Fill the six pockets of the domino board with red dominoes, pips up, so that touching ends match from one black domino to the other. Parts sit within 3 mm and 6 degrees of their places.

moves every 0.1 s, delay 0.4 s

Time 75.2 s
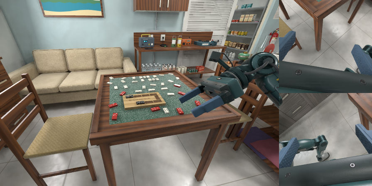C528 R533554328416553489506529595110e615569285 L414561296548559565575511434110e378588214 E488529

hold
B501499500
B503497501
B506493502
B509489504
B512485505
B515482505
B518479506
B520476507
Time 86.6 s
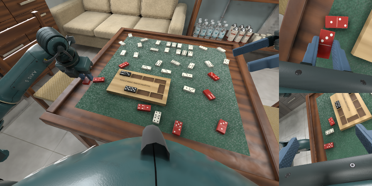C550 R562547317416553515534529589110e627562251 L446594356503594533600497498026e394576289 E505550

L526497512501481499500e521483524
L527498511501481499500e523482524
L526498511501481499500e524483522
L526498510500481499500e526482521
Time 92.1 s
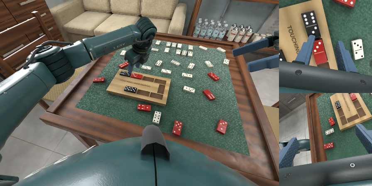C550 R562547317416553515534529589110e627562251 L490598375480595525576499565041e441551319 E505550

L495500510501520500500
L494500511500519500500
L495500510500519500500
L495499510501519500500
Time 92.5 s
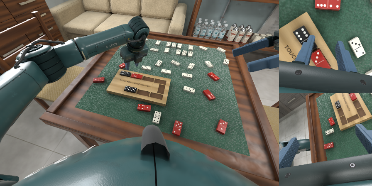C550 R562547317416553515534529589110e627562251 L488598379488594531591498541041e435550318 E505550

L495500510501520500500
L495500510501520500500
L495500510501520500500
L495500509501519500500
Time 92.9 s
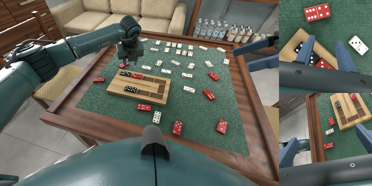C550 R562547317416553515534529589110e627562251 L486598383497594534599499513041e430550318 E505550

L495500509501520500500
L496502508501520499500
L495504509501520499500
L495504508501520500500
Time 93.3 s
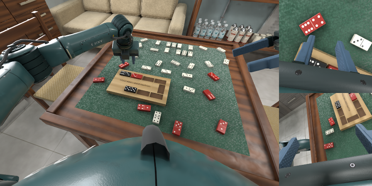C550 R562547317416553515534529589110e627562251 L484598387505594535599499488041e426550317 E505550

L496503508501520500500
L496503508501519499500
L495504508501519499500
L495504508501520499500
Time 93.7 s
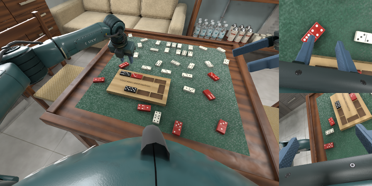C550 R562547317416553515534529589110e627562251 L482599390516593533592499460041e424550317 E505550

L496505507501520499500
L497507505501517499500
L498509503501514500500
L499507501501509500500
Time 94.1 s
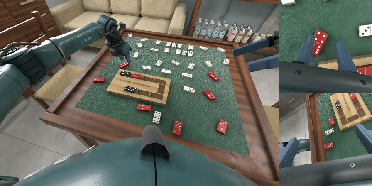C550 R562547317416553515534529589110e627562251 L480600394527592528574499433041e424551316 E505550

hold
hold
hold
hold
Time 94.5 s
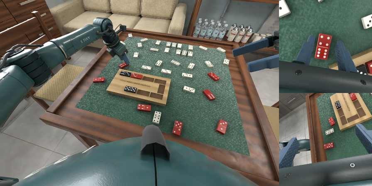C550 R562547317416553515534529589110e627562251 L479603395531592524562499421041e426553317 E505550

L497501499499498501500
L495503497499496501500
L496506498500497501500
L498509499
L500508500
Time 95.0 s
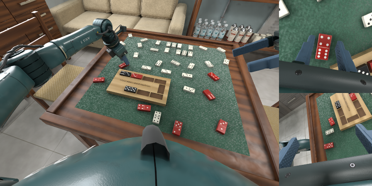C550 R562547317416553515534529589110e627562251 L479603395531592524563499422041e426553316 E505550

L500505500
hold
hold
L500500499500500500475
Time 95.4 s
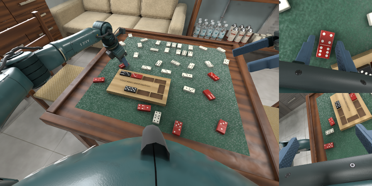C550 R562547317416553515534529589110e627562251 L478606394529592525565500424041e425554316 E505550

hold
L500500500
hold
hold
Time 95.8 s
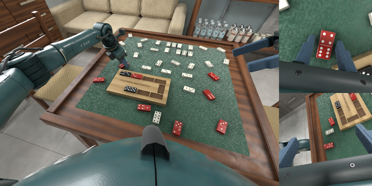C550 R562547317416553515534529589110e627562251 L478607394529592525565500424039e425554316 E505550

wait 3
L501492499500503500500
L503483498501508500500
L511475492502513500500
L520474485502517500500
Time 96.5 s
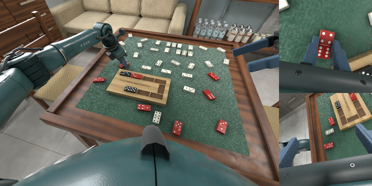C550 R562547317416553515534529589110e627562251 L478607394529592525565500424026e425554316 E505550

L529478478501519501500
L535484474501519501500
L538491472501519500500
L537494471502519499500
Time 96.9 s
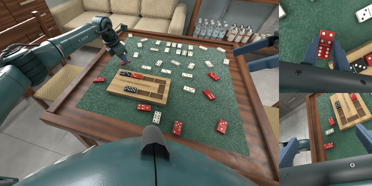C550 R562547317416553515534529589110e627562251 L482598391533592521551502414026e424551316 E505550

L538496471502520499500
L538498471502519500500
L538500471501519500500
L537502472501519499500
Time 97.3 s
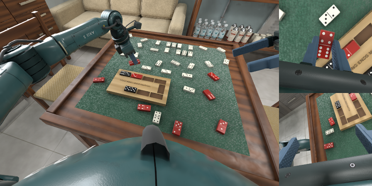C550 R562547317416553515534529589110e627562251 L497593379537592514525504403026e427550317 E505550

L537505472501519499500
L535507473502519499500
L526511479502516499500
L516513487501513499500
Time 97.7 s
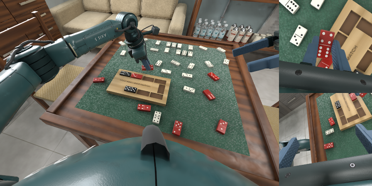C550 R562547317416553515534529589110e627562251 L513593367540591505497507400026e433551318 E505550

L507510494500507499500
hold
hold
L500500501500500500500
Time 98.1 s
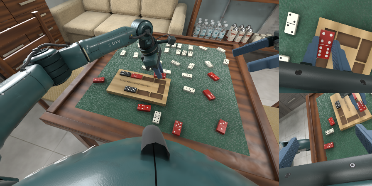C550 R562547317416553515534529589110e627562251 L524597359541591497474509404026e440554318 E505550

L500500500
hold
hold
hold
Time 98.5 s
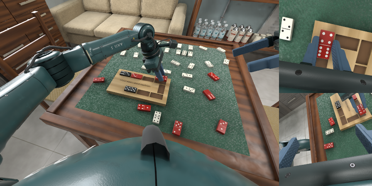C550 R562547317416553515534529589110e627562251 L525599358542591496472509404026e441554318 E505550

L499505500
L499510500
L499511500
L499507500
L498504499
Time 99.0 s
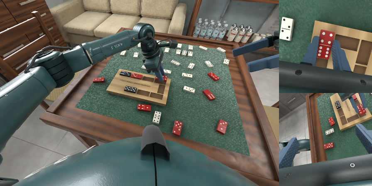C550 R562547317416553515534529589110e627562251 L525599358542591496472509404026e441555318 E505550

L497503499500500501500
L499504500496500504500
L500505501492500508500
L500504501494500506500
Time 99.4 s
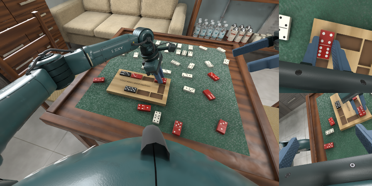C550 R562547317416553515534529589110e627562251 L524602358542591496472509404026e440556317 E505550

hold
hold
L500502500500500501500
hold
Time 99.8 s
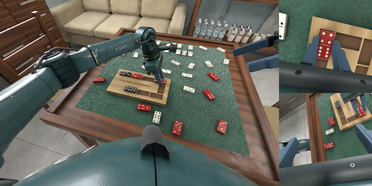C550 R562547317416553515534529589110e626562251 L524603358535593489471500404026e446555318 E505550

hold
L500500500500500500500
hold
hold
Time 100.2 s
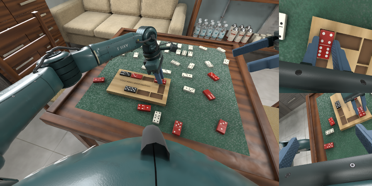C550 R562547317416553515534529589110e627562251 L524603358535593489471500404026e446554318 E505550

hold
L500500500500500500514
L500500500500500500506
L500500500500500500510
L499494501500498501500
L497488501500496501500
L485485502501495500500
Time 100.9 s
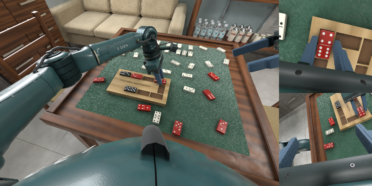C550 R562547317416553515534529589110e627562251 L524603358535593489471500404033e446555318 E505550

L470487503500495500500
L458491504500495500500
L453495504500495500500
L451497504500495500500
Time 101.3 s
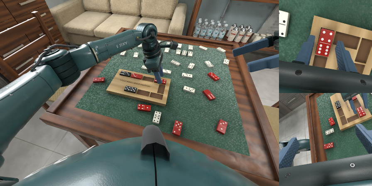C550 R562547317416552515534529589110e626562251 L522600358535593491476500403041e443553318 E505550

L450497504500494501500
L450499504500494501500
L450500504499495500500
L451501504499495500500
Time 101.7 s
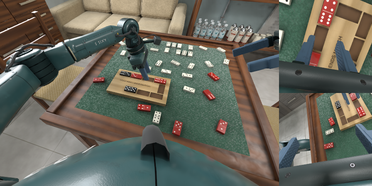C550 R562547317416553515534529589110e627562251 L503597360536593494483501401041e425553317 E505550

L450501504500495501500
L451501504500495501500
L451503504500495500500
L451506504500495500500
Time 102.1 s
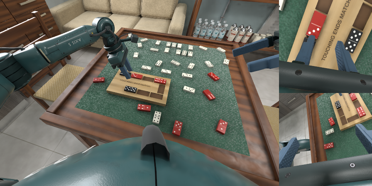C550 R562547317416553515534529589110e627562251 L480596362536593497492500400041e410552311 E505550

L452508504500495500500
L463511503500494501500
L476514502500494501500
L489511501
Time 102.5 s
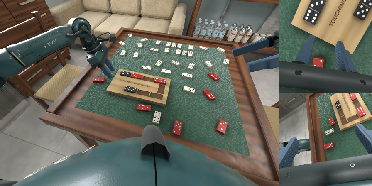C550 R562547317416553515534529589110e627562251 L459598363536593500500501400041e397552304 E505550

hold
hold
hold
hold
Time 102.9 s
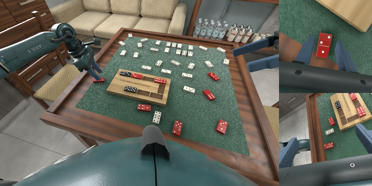C550 R562547317416553515534529589110e627562251 L450602364535594503506501400041e392553299 E505550

L499504499499499500500
L498508499499498499500
L498510499
L499508500
L500506500
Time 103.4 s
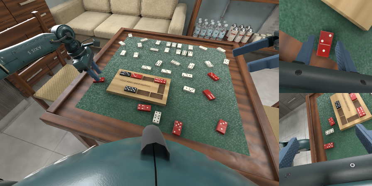C550 R562547317416553515534529589110e627562251 L450603364535594502507500400041e392553299 E505550

L501504500
L500502500
hold
L500500500500500500475
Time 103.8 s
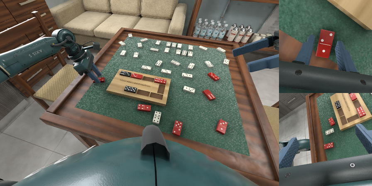C550 R562547317416553515534529589110e627562251 L449606364536593502508500400041e392555299 E505550

hold
hold
hold
hold
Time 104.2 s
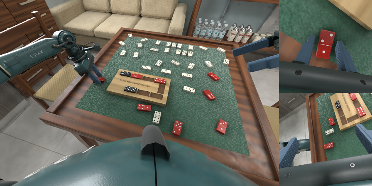C550 R562547317416553515534529589110e627562251 L449607364536593502508500400041e392555299 E505550

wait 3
L501492500500496500500
L502484500500491500500
L505480499500486500500
L509483498499483500500
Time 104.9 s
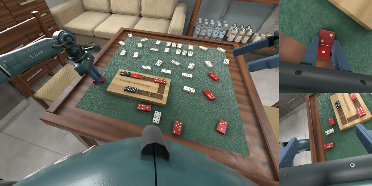C550 R562547317416553515534529589110e627562251 L450607364536593502508500400026e392555299 E505550

L513486497499481500500
L515489496499480499500
L516492495500480499500
L517493495500480499500
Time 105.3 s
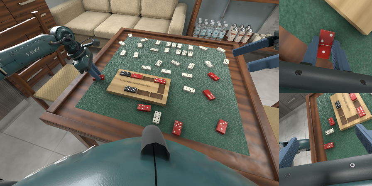C550 R562547317416553515534529589110e627562251 L452600363535593508525499403026e390553298 E505550

L518494494500480500500
L518495494499480500500
L518496494499480499500
L518496495500480499500
